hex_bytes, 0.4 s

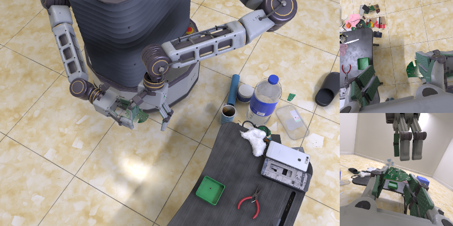R -145 1008 573, 86 -1 -52, -52 -1 -86, 51. L -82 948 525, -13 94 -32, -93 -1 37, 99. Camera 1500, -1 86 50, 100 2 0

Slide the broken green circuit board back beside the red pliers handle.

8008017FF800800800A2B796A9E8047F17F18231E7
